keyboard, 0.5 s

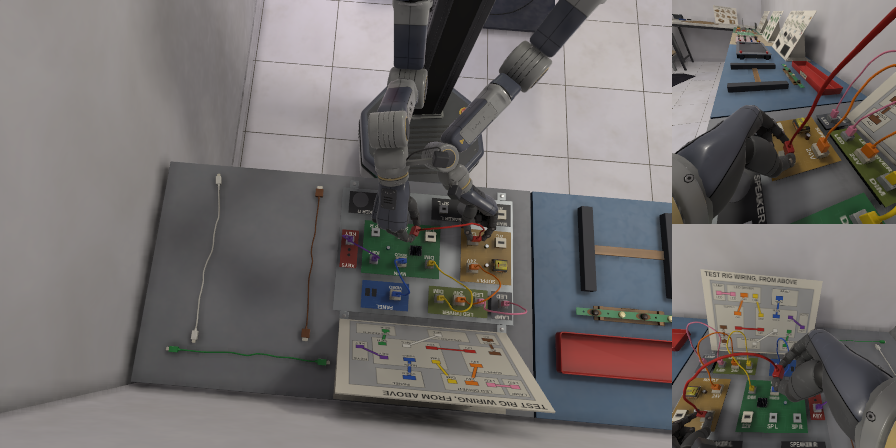R 170 958 224, 47 86 -19, -37 0 -93, 8, tips 16 30 124, 16 61 126, 7 45 62, -10 43 55, -22 42 51. L 366 1148 254, 2 73 -68, -99 9 7, 8, tips 15 -30 124, 15 -63 125, 6 -44 67, -10 -42 60, -21 -40 54. Base. Camera 1206, 1 97 24, 100 -1 0

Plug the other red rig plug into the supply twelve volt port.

R> x8 thumb -1 0 -1 L> a5 f4 x8
